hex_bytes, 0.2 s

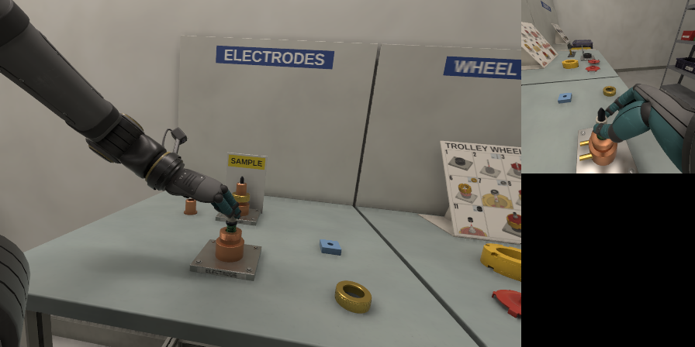R -42 143 400, 48 70 52, 76 -5 -64, 5, tips 14 27 105, 13 52 106, 5 37 56. Base. Camera 1087, 1 17 99, 100 -9 0

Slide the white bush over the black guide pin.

800800800800800800F257F57BF8117FA83D811800800800800800800
